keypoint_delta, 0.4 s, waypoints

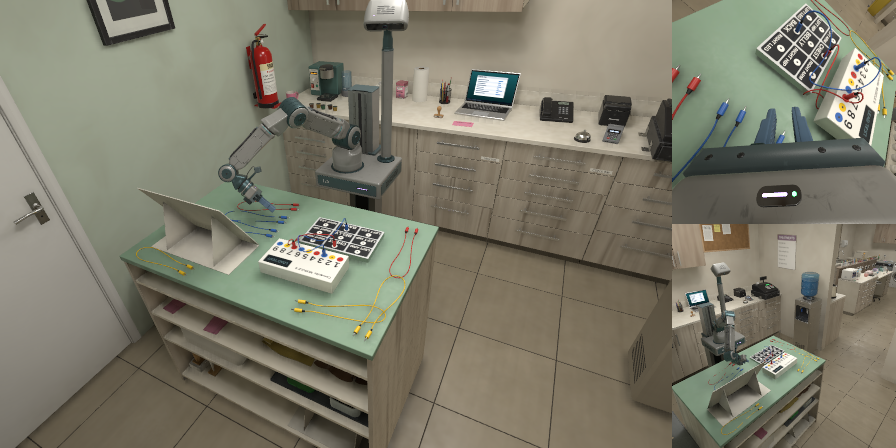R -317 878 1354, 70 68 -20, 16 -42 -89, 22. Base. Camera 996, -3 58 81, 100 6 0

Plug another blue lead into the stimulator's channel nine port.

R467549517515483486484505481 B500500500
